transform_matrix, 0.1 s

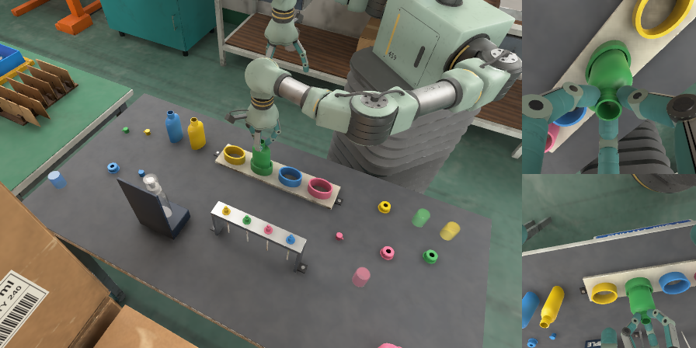R 417 -177 258, 0 0 -100, 0 100 0, 142, tips 0 -82 147, 71 41 147, -71 41 147. L 548 -6 135, 0 0 -100, 38 -93 0, 17, tips 0 16 146, 15 -9 145, -14 -9 145. Base. Camera 828 626 861, -25 -57 -79, -92 39 1
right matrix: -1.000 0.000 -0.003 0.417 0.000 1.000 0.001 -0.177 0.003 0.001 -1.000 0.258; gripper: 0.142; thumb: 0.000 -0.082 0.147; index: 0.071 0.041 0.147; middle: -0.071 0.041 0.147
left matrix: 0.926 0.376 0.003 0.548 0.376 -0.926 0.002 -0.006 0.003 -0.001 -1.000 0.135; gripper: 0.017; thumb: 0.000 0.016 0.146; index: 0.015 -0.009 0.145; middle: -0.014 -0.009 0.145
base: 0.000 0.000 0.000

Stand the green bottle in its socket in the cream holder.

right matrix: -1.000 0.000 -0.001 0.417 0.000 1.000 0.000 -0.177 0.001 0.000 -1.000 0.258
left matrix: 0.926 0.377 0.004 0.548 0.377 -0.926 0.000 -0.007 0.004 0.001 -1.000 0.125; gripper: 0.002; thumb: 0.000 0.008 0.142; index: 0.004 -0.002 0.139; middle: -0.005 -0.003 0.141
